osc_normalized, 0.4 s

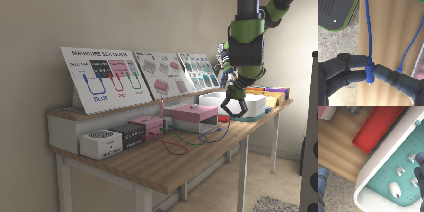R 657 -248 203, 5 0 -100, 92 -39 5, 126, tips 0 -75 146, 12 74 147, -12 74 147. L 383 -31 100, 7 2 -100, 90 42 7, 5, tips 0 10 128, 12 -12 130, -12 -12 130. Base. Camera -458 824 355, 86 -47 -17, -48 -88 0

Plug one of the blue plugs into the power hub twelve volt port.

[-0.002, 0.001, 0.001, 0.000, 0.000, 0.000, -1.00, 0.000, 0.000, 0.000, 0.000, 0.000, 0.000, 0.000, 0.000, 0.000, -0.315, 0.425, 0.196, -0.009, 0.011, 0.578, 1.00, 0.000, 0.000, 0.000, 0.000, 0.000, 0.000, 0.000, 0.000, 0.000, 0.000, 0.000, 0.000]
